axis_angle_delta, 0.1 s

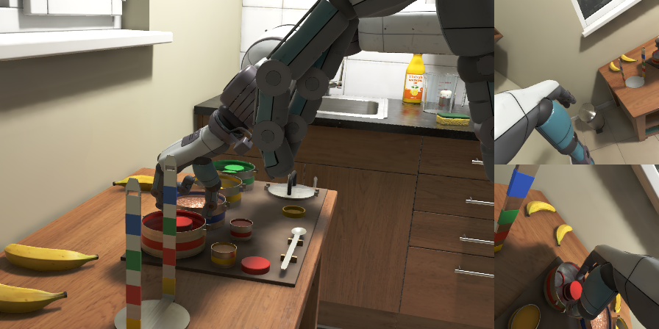R 759 -99 91, -1 -28 -96, 100 -1 0, 34, tips 21 20 153, 22 96 155, 9 55 93. L 503 499 363, 0 0 -100, -100 0 0, 119, tips 22 14 152, 30 -130 154, 6 -130 154. Base. Camera 564 862 447, 9 -96 -26, -99 -10 5

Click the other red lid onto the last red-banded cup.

right position: -4.3 1.7 0.3; rotation: 0.41 0.07 0.91 13.0; gripper: 3.7; thumb: 0.1 -0.2 0.0; index: 0.0 0.1 0.0; middle: 0.0 0.0 0.0
left position: -0.1 -0.1 0.0; rotation: 0.98 -0.19 0.06 0.1
